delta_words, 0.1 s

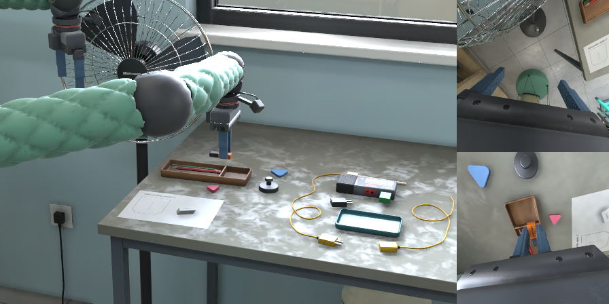R 2 696 1730, 0 100 0, -26 0 -97, 15. L -381 536 1810, 0 100 0, 53 0 -85, 110. Camera 776, 1 37 93, 100 -1 0

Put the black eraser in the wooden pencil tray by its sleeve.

R right 28 down 14 away 8 tipright 1 close 15 L right 0 tipaway 0
